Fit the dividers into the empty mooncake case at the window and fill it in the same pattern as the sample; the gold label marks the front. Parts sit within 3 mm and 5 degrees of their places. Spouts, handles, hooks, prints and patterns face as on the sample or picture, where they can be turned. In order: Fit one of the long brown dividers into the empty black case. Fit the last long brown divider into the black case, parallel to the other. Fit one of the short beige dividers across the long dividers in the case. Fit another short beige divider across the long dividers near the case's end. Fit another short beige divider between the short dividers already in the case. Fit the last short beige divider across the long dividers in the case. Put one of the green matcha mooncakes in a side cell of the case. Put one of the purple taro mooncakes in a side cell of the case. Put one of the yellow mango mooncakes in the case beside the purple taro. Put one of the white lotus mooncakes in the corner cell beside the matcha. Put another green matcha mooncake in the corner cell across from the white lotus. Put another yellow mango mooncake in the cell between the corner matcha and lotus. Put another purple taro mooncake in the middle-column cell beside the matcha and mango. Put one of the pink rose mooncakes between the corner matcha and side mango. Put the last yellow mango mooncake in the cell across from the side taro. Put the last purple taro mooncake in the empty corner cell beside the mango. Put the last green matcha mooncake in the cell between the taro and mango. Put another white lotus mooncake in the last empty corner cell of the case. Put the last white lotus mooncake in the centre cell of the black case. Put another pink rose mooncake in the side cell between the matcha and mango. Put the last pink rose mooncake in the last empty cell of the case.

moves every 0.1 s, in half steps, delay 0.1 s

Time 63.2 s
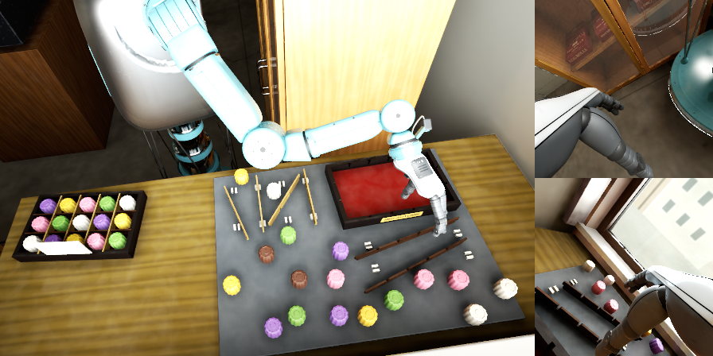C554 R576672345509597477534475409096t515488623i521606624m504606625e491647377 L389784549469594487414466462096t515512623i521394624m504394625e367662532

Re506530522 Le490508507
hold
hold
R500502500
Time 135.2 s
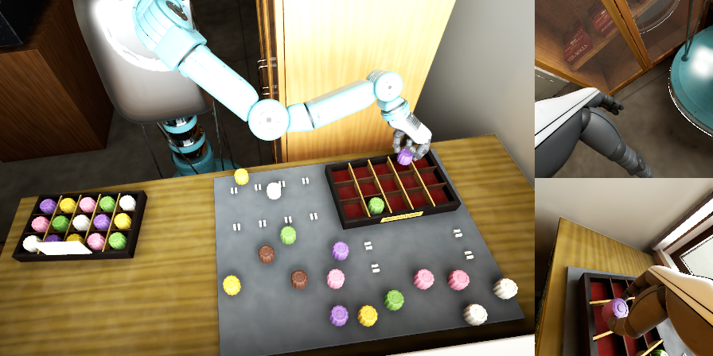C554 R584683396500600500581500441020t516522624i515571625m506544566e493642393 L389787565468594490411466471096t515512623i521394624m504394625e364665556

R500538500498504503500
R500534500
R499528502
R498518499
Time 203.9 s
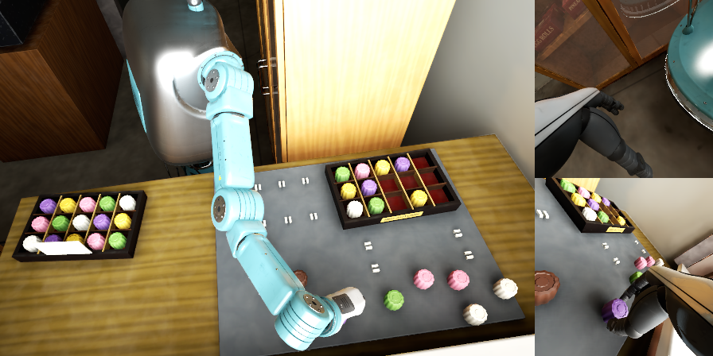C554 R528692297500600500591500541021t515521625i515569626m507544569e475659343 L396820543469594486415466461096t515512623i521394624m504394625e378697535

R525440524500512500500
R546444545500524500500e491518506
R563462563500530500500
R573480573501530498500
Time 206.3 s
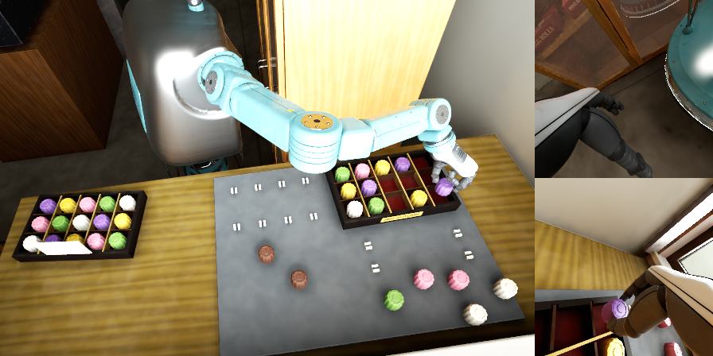C554 R602683370500600500580500441021t515521625i515569626m507544567e516621356 L396820543469594486415466461096t515512623i521394624m504394625e378697535

hold
R501516498500502503500
R501532496499504504500
R500538497499502504500
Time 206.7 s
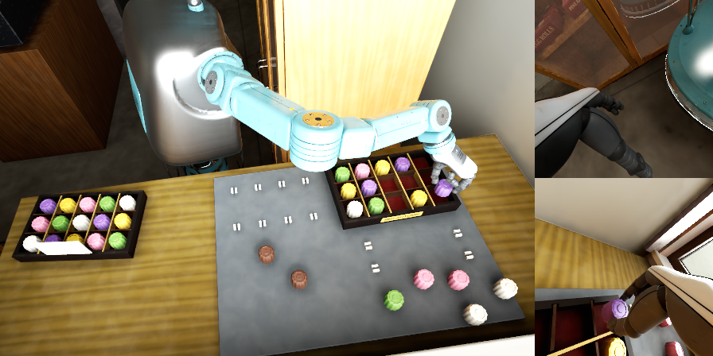C554 R602686370499600500580501440021t515521625i515569626m507544567e517621357 L396820543469594486415466461096t515512623i521394624m504394625e378697535

R500534500
R500526500
R500518500
R500510500
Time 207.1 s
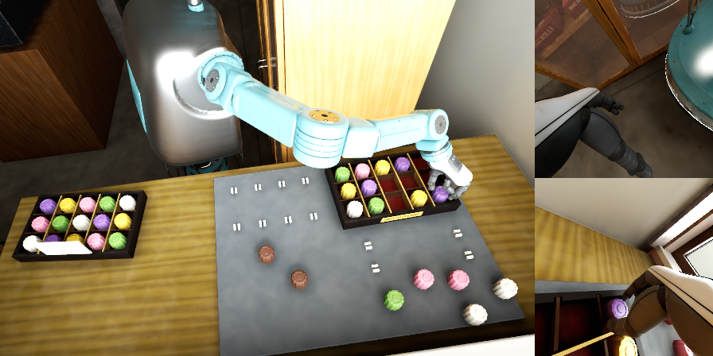C554 R602692370498600500580502439021t515521625i515569626m507544567e518621358 L396820543469594486415466461096t515512623i521394624m504394625e378697535

hold
hold
R500498500t500505499i500495499
Rt500502500i500498500
Rt500499500i500501500
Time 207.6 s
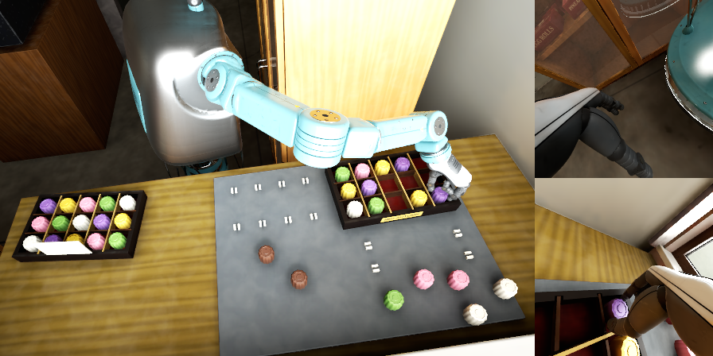C554 R602692370498600500580502440021t515521625i515569626m507544567e519621358 L395820543469594486415466461096t515512623i521394624m504394625e378697535

Rt500499500i500501500
Rt500498500i500502500
R500498500t500498500i500502500
R500486500t500496500i500505500
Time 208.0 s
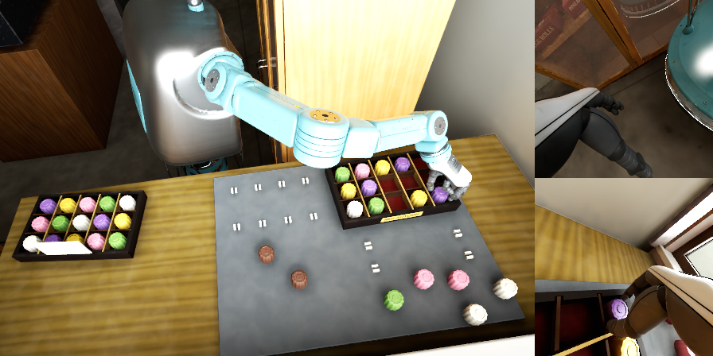C554 R602692370498600500580502440024t515518625i515572626m507544567e518621358 L396820543469594486415466461096t515512623i521394624m504394625e378697535

R500476497
R496468492t500499500m500500503
R489468482500496500500t500501500m500500505
R471476455500490500500t500502500m500500506
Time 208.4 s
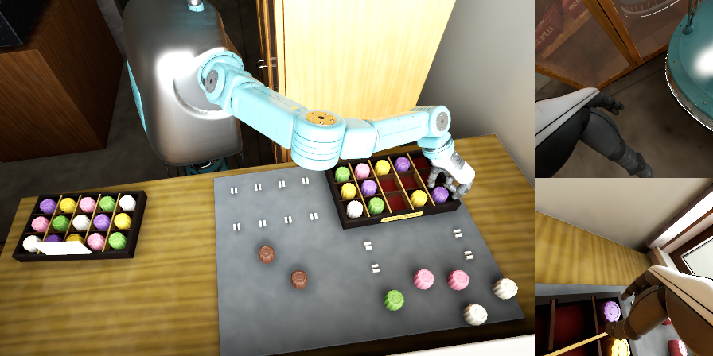C554 R601686368498600500580502441029t515516625i515576626m507544569e515622356 L396820543469594486415466461096t515512623i521394624m504394625e378697535

R455488433500486500500
R448500426500482500500e427654460
R446504422500482500500m499500501e432642484
R442502411500484500500e436606494
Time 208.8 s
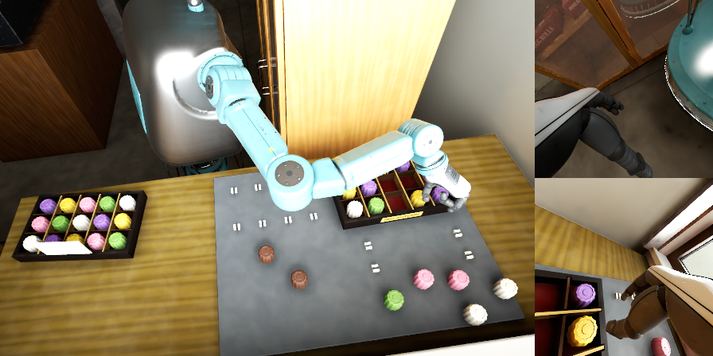C554 R593684356498600500586501449027t515518625i515576626m507544573e504643348 L396820543469594486415466461096t515512623i521394624m504394625e378697535

R440500410498482499500e441574498
R442502411497482500500m500500501
R442500414497482500500
R444500415500482500500
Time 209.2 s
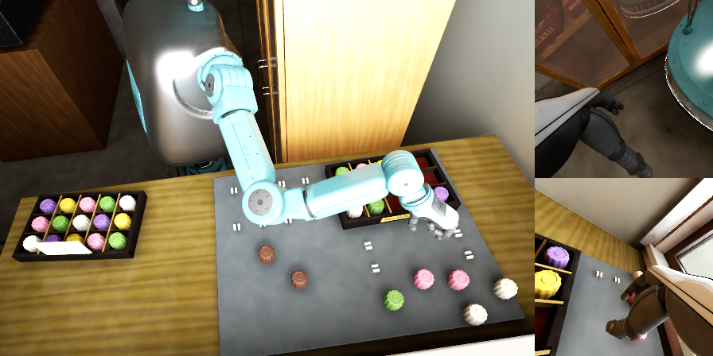C554 R579684335499600500593500463027t515518625i515576626m506544574e489662347 L395820543469594486415466461096t515512623i521394624m504394625e378697535

R444502415500482500500
R444502415500482500500
R446504416498482499500
R451508423498484499500
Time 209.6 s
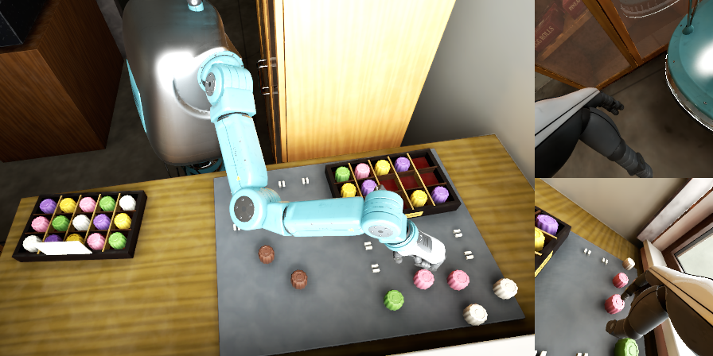C554 R567685316500600501597500475027t515518625i515576626m506544574e483665347 L396820543469594486415466461096t515512623i521394624m504394625e378697535

R455516433499486502500
R467520450499488502500
R480522470499490502500
R491514486
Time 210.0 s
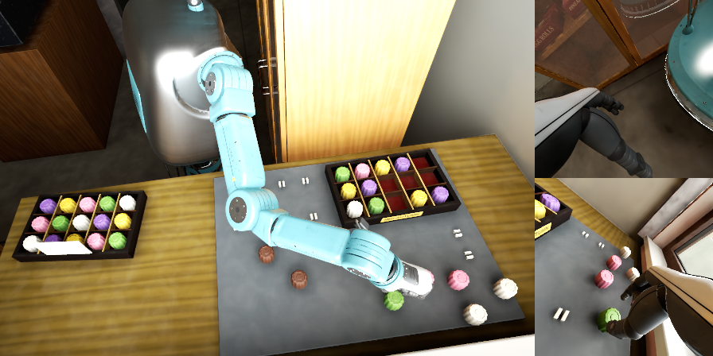C554 R560689305500600501599500484027t515518625i515576626m506544574e482665347 L395820543469594486415466461096t515512623i521394624m504394625e378697535

R498506496
hold
hold
R500514500t500499500i500501500
R500528500500502500500
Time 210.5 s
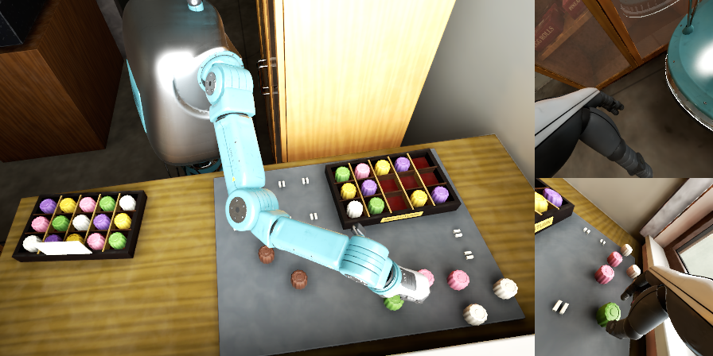C554 R559690305500600500599500485027t515518625i515576626m506544574e482665347 L396820543469594486415466461096t515512623i521394624m504394625e378697535

R500528500
R500518500
hold
hold
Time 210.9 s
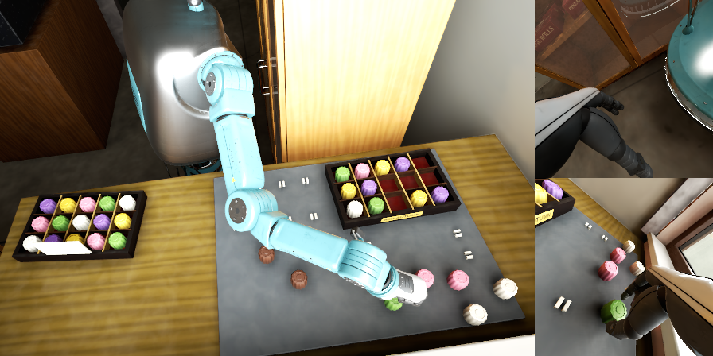C554 R559695305500600500599500484028t515517625i515577626m506544574e481667347 L396820543469594486415466461096t515512623i521394624m504394625e378697535

R500500500
hold
Rt500504500i500496500
R500502500t500506500i500494500
Ri500494500
R500502500t500505500i500493500
